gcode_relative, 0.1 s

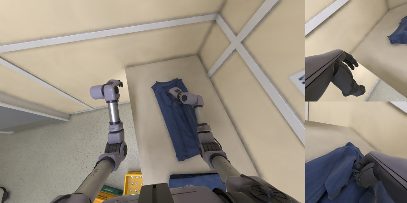R 542 -194 23, 5 7 -100, 93 36 7, 0, tips 16 52 118, 22 61 126, 5 58 125, -11 53 122, -30 55 110. L 591 198 133, 5 -2 -100, -96 27 -5, 58, tips 15 -10 124, 24 -83 125, 5 -83 125, -14 -83 122, -36 -84 110. Base. Camera 216 -6 802, 36 -4 -93, -11 -99 0

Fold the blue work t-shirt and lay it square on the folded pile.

T1 G91 G1 X0.9 Y-2.2 Z3.9 A0.0 B0.0 C0.9 S0.0
T2 G91 G1 X0.0 Y0.0 Z0.0 A0.0 B0.0 C0.0 S57.9
